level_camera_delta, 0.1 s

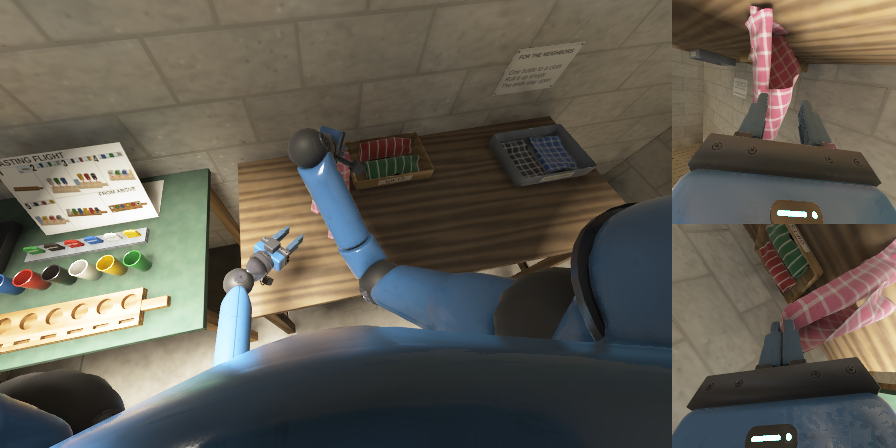R 9 529 518, 28 69 66, -28 72 -63, 6. L -137 752 370, 52 34 78, -83 0 55, 44. Base. Camera 932, 0 88 48, 100 0 0

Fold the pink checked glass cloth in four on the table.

R491500510500515500498 L506498502501491499500 B500500500
